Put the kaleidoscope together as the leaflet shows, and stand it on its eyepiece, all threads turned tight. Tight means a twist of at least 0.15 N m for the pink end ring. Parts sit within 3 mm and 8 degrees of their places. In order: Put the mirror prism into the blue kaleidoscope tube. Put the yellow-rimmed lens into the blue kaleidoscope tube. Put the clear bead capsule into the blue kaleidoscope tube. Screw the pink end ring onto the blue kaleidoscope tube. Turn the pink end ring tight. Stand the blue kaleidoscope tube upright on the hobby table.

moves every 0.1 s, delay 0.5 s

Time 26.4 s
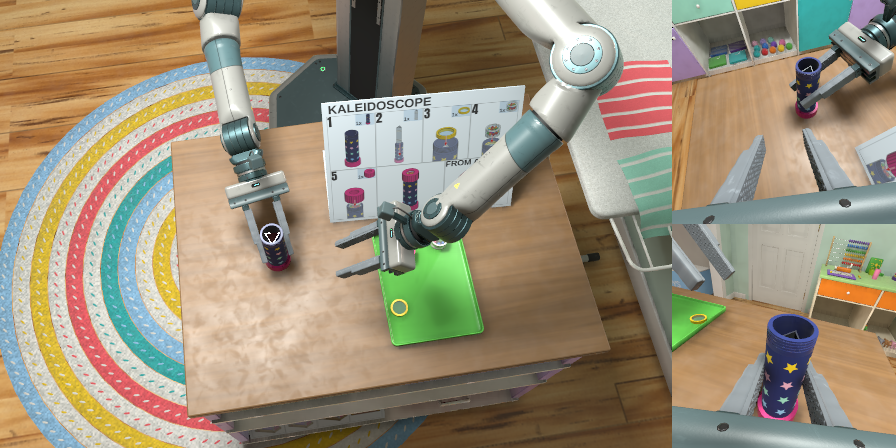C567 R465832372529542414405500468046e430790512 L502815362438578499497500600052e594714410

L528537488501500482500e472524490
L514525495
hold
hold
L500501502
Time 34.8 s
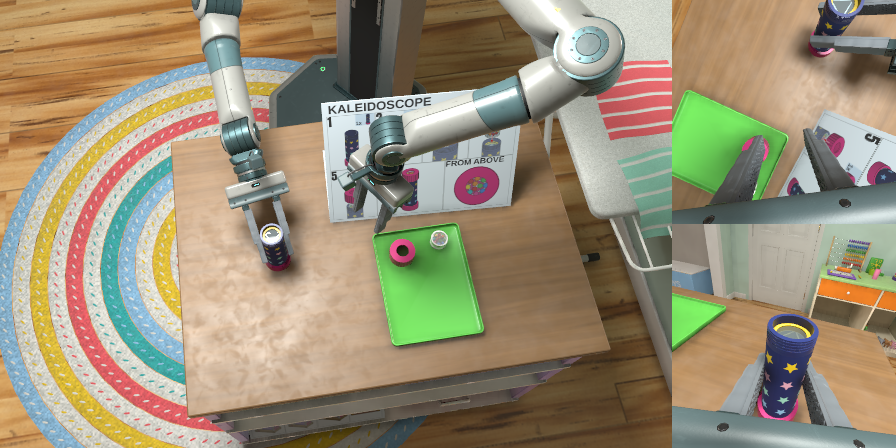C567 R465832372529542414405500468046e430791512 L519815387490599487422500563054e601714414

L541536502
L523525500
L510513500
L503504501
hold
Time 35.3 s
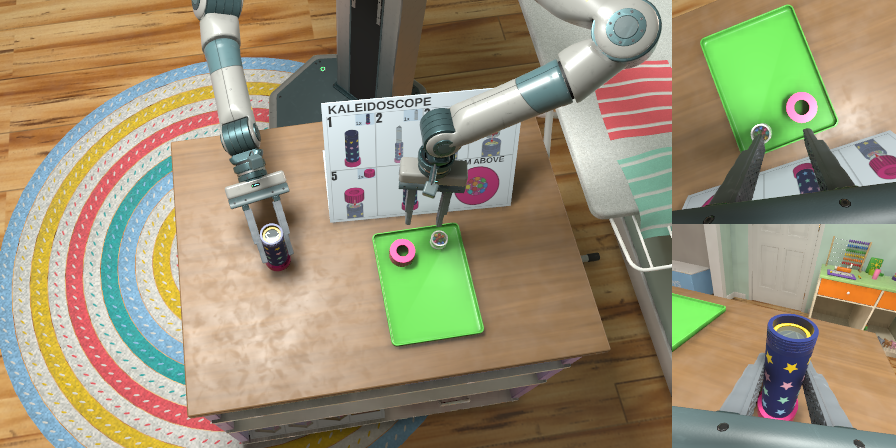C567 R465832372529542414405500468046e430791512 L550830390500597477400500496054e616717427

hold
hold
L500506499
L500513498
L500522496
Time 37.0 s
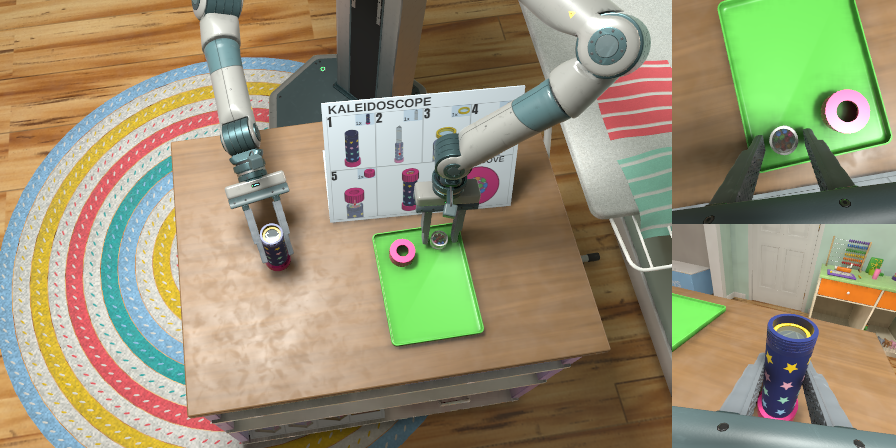C567 R465832372529543414405500468046e430791512 L554845387502597476400500494054e610720422

L496483501
L485468499500501500500
L471454497501504500500
L453448496502509500500
L441449495503514500500
L432454494503519500500
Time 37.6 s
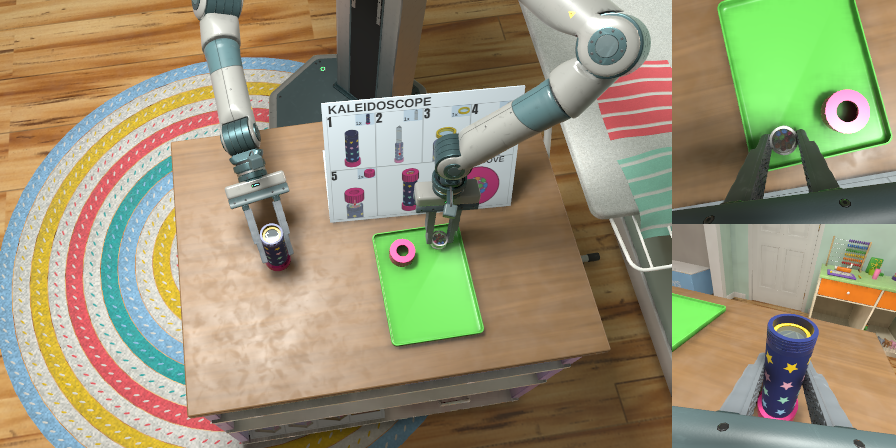C567 R465832372529543414405500468046e430791512 L554844387502597476400500494036e611719422

L427459494504522500500
L424464493504523499500
L422468493504524499500
L421472493504524499500
L420474493504523499500
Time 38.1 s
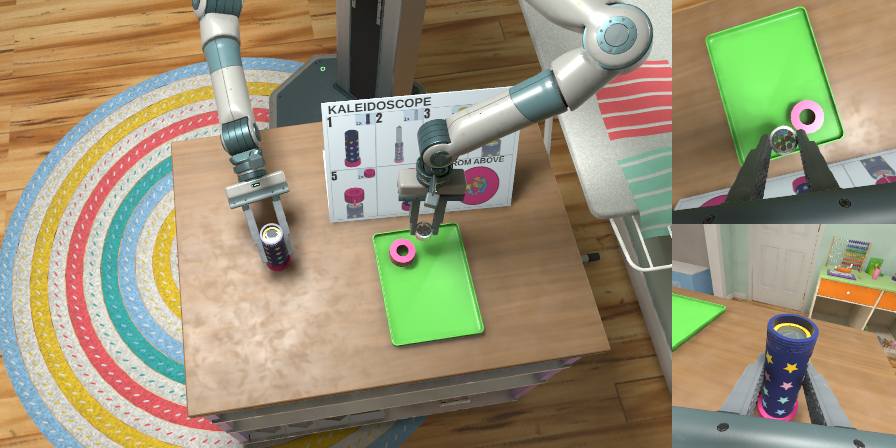C567 R465832372529542414405500468046e430791512 L538825386499598478400500505036e608717420

L420477493503521499500
L419480493502519499500
L420484493501514499500
L422489493501509500500
L433496494
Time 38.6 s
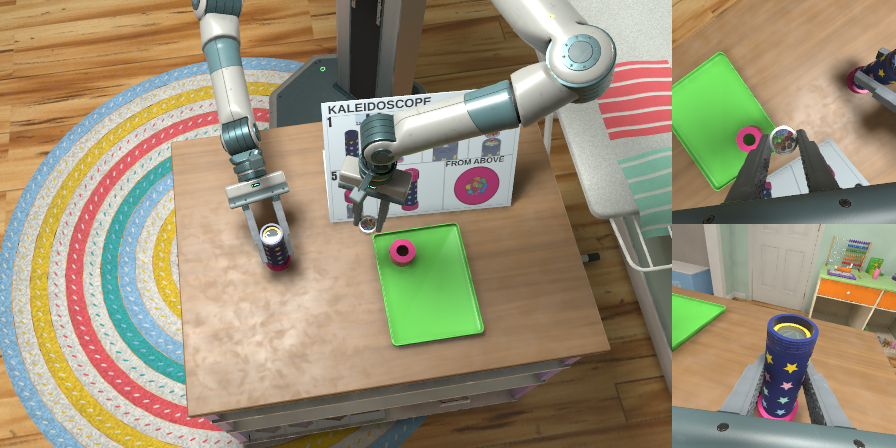C567 R465832372529542414405500468046e430791512 L506811382494599485407500538036e586715405

L452503495
L473506498
L488505499
hold
hold
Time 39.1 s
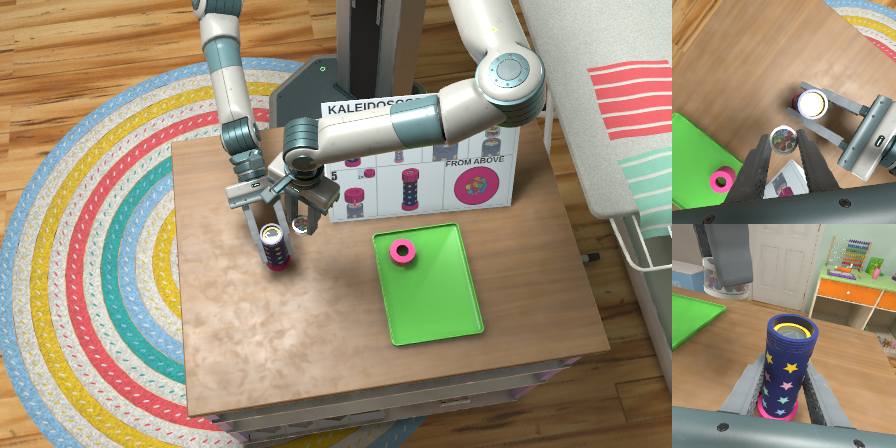C567 R465832372529542414405500468046e430791512 L473804379493599490418500557036e556713396

hold
hold
L500504503
L501508504500500499500
L500510503
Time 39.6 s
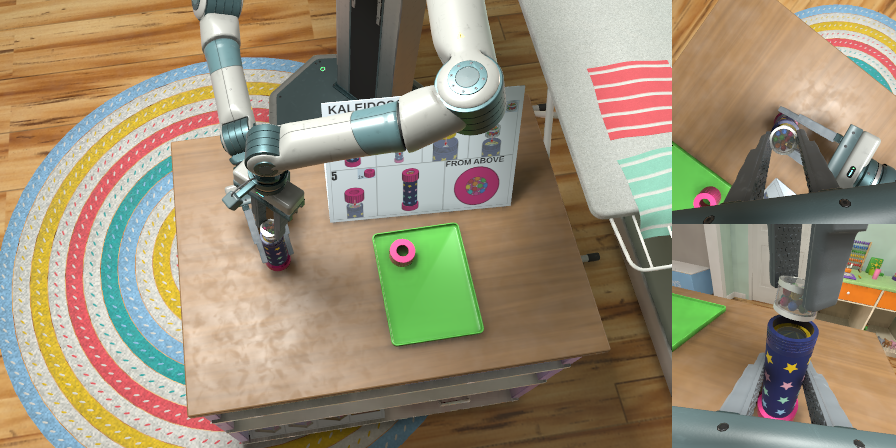C567 R465832372529542414405500468046e430791512 L463805377492599490418499558036e549715395

L500509502
L499506500
hold
L499502500
L499501500499500500500
L500502500496500502500
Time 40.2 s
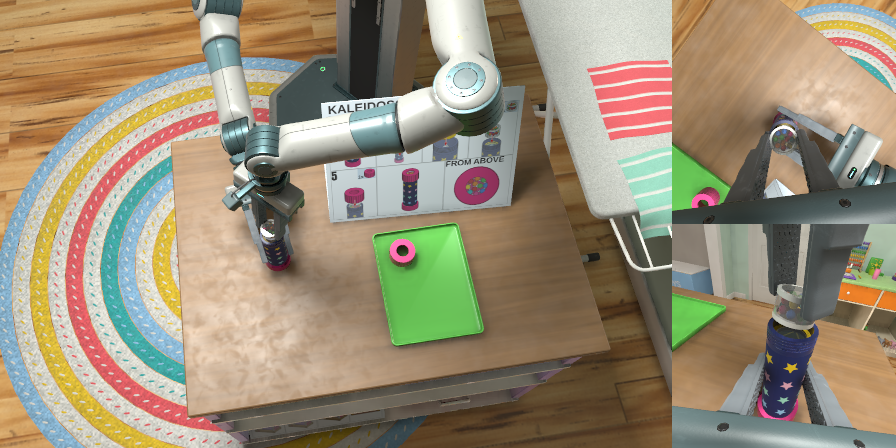C567 R465832372529542414405500468046e430791512 L463808378493599490418500558036e548716395

L501502501494500504500e509498501
Re500499500 L502503502492500505500
L501503502492500506500
L500505502
L500505502
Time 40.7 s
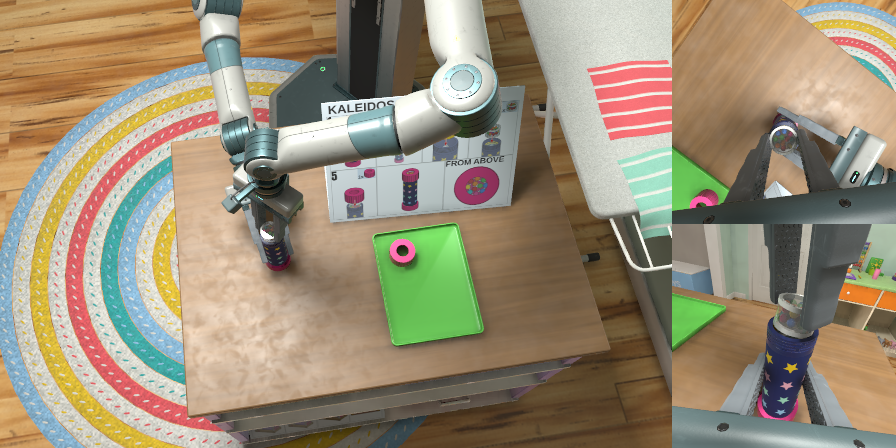C567 R465832372529542414405500468046e430791512 L463809378493599490418500558036e548716395

L500504502
hold
hold
hold
L500500501500500500536
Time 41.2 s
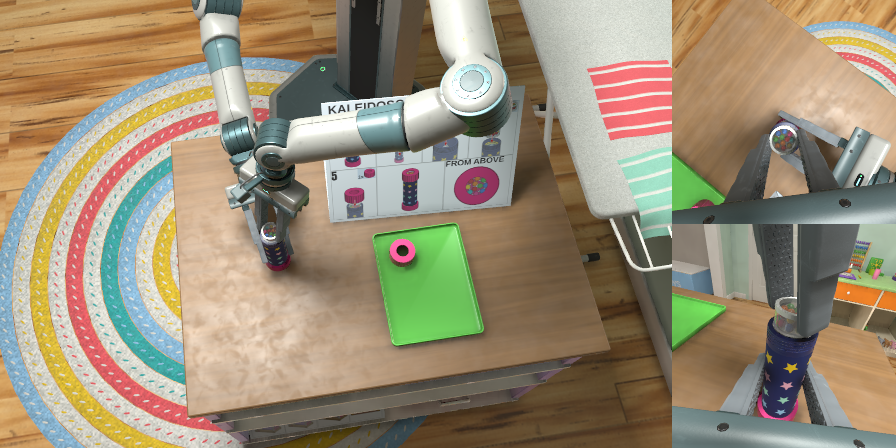C567 R465832372529542414405500468046e430791512 L463810378487597480418500558036e552717395

hold
hold
hold
hold
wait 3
L500499501
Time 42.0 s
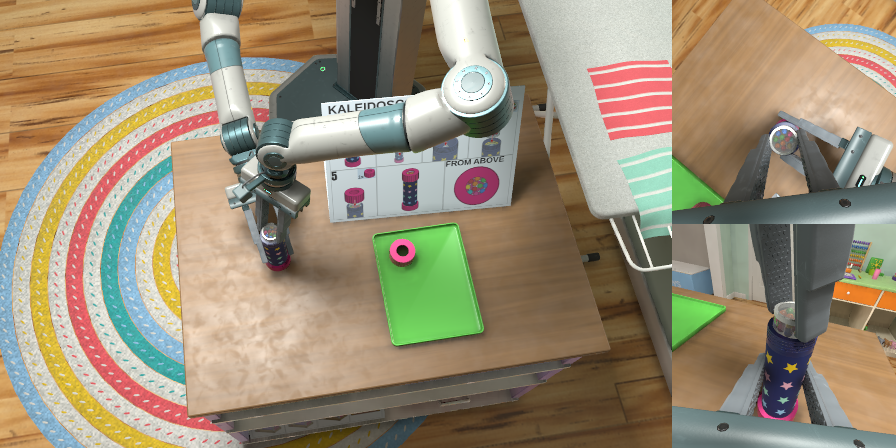C567 R465832372529542414405500468046e430791512 L463811378486597480418500558036e552718395

L502491501
L509482502500498500500
L531480502501490499500e526486503
Re500500500 L554487502503479498500
L574499501506467498500
L581510502508458498500
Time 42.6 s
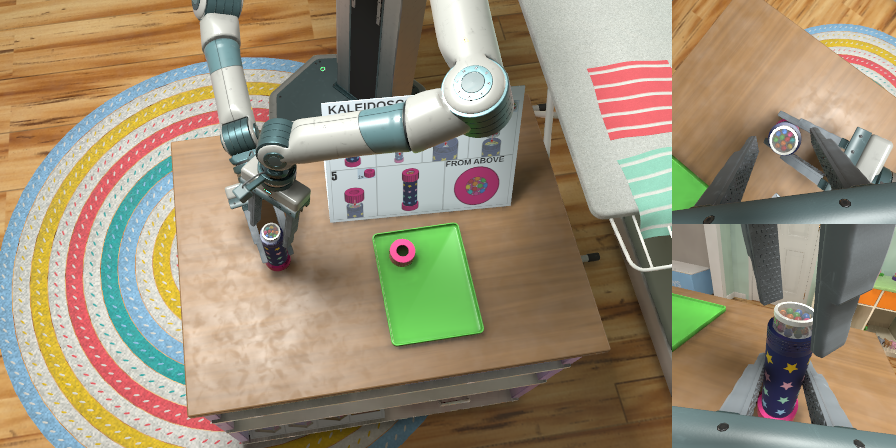C567 R465832372529542414405500468046e430791512 L464811378486597480418500557072e553717396

L583519503509452498500
L582525504510448498500
L580529505510448500500
L577533504509449501500
L573538504508454502500
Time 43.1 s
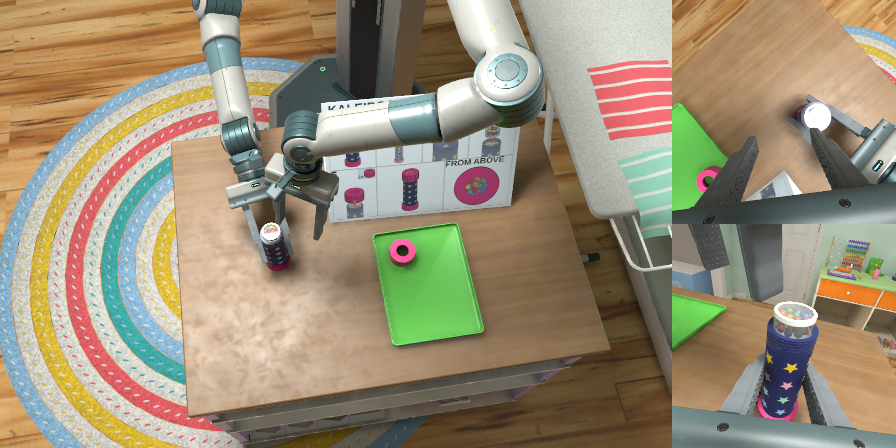C567 R465832372529542414405500468046e430791512 L485806378494598482404499529072e569714399

L567542503507460503500
L553543503505472502500
L537539502
L520527502501494500500
hold
